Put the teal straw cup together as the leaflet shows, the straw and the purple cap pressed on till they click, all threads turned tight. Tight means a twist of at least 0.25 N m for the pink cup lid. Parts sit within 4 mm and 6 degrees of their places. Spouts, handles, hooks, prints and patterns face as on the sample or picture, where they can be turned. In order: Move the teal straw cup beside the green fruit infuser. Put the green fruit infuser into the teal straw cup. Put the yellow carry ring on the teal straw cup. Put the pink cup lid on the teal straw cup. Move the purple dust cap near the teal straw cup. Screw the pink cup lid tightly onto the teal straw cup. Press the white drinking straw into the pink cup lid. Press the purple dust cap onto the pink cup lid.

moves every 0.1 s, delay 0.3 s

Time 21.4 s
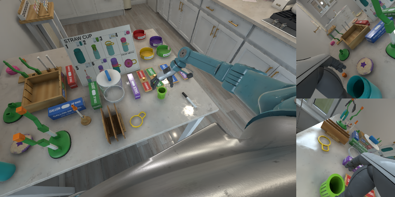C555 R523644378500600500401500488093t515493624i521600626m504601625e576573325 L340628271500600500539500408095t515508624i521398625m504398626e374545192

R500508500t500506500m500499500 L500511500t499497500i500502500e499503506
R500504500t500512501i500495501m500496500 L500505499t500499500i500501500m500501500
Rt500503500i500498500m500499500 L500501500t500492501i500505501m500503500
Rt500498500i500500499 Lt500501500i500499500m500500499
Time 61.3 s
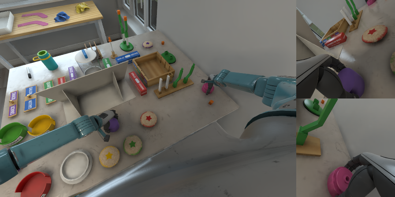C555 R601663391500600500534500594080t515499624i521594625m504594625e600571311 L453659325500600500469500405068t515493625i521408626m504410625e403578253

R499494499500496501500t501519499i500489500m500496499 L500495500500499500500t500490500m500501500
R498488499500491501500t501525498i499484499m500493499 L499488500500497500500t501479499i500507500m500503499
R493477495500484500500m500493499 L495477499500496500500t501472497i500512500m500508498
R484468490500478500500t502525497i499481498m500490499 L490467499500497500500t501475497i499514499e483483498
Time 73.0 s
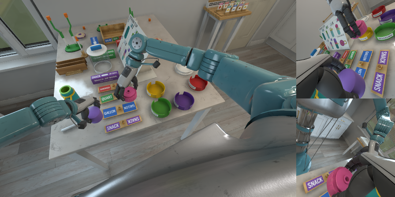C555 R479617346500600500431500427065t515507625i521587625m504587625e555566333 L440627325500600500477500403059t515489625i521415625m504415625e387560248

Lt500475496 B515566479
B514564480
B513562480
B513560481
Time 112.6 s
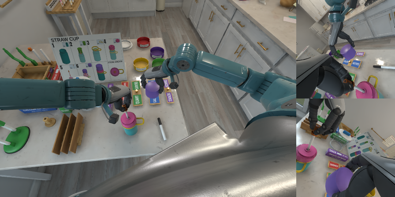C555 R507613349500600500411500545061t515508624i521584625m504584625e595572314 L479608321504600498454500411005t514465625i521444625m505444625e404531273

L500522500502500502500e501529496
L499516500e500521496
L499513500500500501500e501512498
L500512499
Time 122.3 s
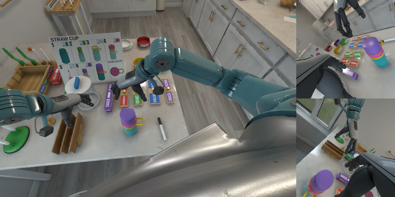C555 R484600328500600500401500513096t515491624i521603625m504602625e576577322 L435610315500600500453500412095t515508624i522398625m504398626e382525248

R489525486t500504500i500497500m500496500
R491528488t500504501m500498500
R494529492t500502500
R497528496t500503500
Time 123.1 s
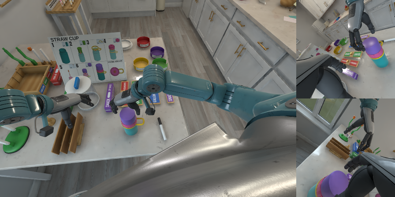C555 R479619321500600500401500513080t515500625i521595626m504596625e573585316 L435610315500600500453500412095t515508624i522398625m504398626e382525248

Ri500499500
hold
hold
R500500500500498499500t500504500i500493500m500494500
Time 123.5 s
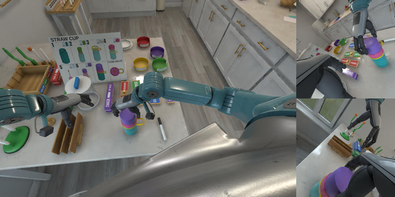C555 R479625321500600500401500513080t515500625i521594625m504595625e574587313 L435610315500600500453500412095t515508624i522398625m504398626e382525248

Rt500510500i500489500m500489500
R500500499500498500500t500511500i500489500m500488500
Rt500510500i500490500m500489500
Rt500498500i500502500m500499500
Rt500502500i500499500
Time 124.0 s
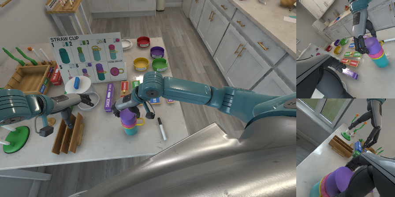C555 R479625321501600500401501511067t515505625i521587626m504587625e574587314 L435610315500600500453500412095t515508624i522398625m504398626e382525248

R501500501500497500500t500508500i500497500m500500499
R501500501500494500500t500511500i500493500m500497500
R500500500501492500500
R500500500501492500500t500510500i500492500m500495500
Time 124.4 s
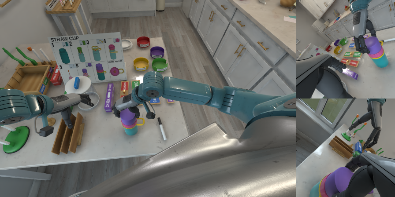C555 R479625321500600500400500509064t515506625i521586626m504585626e574587314 L435610315500600500453500412095t515508624i522398625m504398626e382525248

R500499500500495500500
Rm500496499
hold
hold
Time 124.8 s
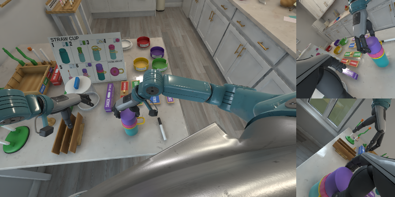C555 R479625321500600501400500498062t515507625i522584626m504584626e574585315 L435610315500600500453500412095t515508624i522398625m504398626e382525248

R500500500500501500500t500505500i500497500m500498500
R500500500500502500500t500501500i500501500m500500501
Rt500499500m500501500
R500499500t500498500i500502500m500502500
R500496500t500498500i500502500m500502500
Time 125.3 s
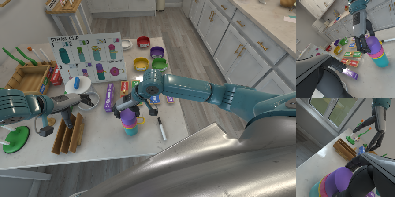C555 R479625321500600500400500499062t515507625i522584626m504584626e574585316 L435610315500600500453500412095t515508624i522398625m504398626e382525248

R500491500t500497500i500503500m500503500
R500483501t500491500i500509500m500510500
R501475501t500486499i500514499m500515499
R504470504t500489499i499511500m500513499
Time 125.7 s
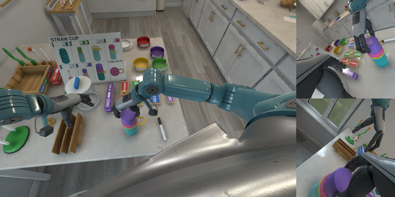C555 R479624321500600500400500500067t515505625i522587626m504586626e574585316 L435610315500600500453500412095t515508624i522398625m504398626e382525248

R507468507i499507499
R510467510m500503500
R511469511
R509476509
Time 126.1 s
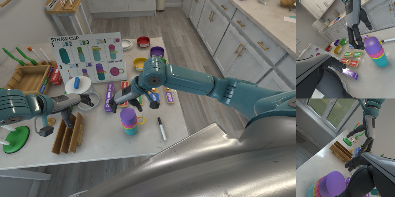C555 R480612323500600501400500500094t515492624i521601625m504601625e574582319 L435610315500600500453500412095t515508624i522398625m504398626e382525248

R506485506
R502493502
R500497501
hold
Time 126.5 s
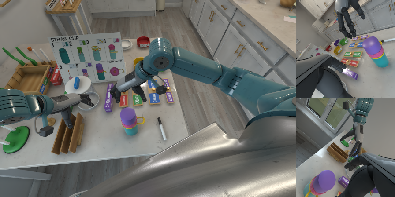C555 R484601326500600501400500500094t515492624i521598627m504603625e576576323 L435610315500600500453500412095t515508624i522398625m504398626e382525248

hold
hold
hold
hold
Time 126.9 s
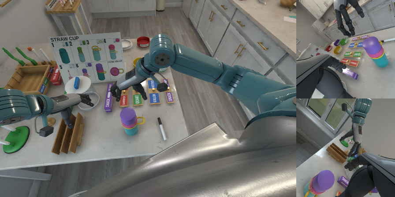C555 R485599327500600501400500500094t515492624i521598627m504603625e576575324 L435610315500600500453500412095t515508624i522398625m504398626e382525248

hold
hold
hold
hold
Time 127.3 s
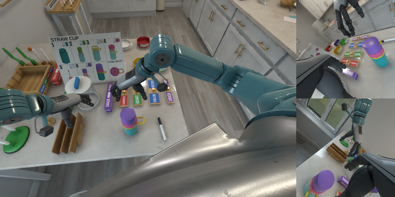C555 R485600327500600501400500500094t515492624i521598627m504603625e576575324 L435610315500600500453500412095t515508624i522398625m504398626e382525248

hold
hold
hold
hold
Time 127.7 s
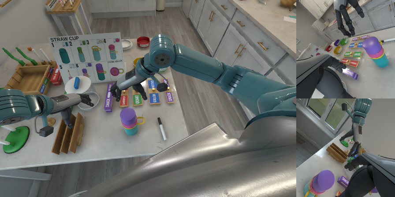C555 R485600327500600501400500500094t515492624i521598627m504603625e576575324 L435610315500600500453500412095t515508624i522398625m504398626e382525248

done
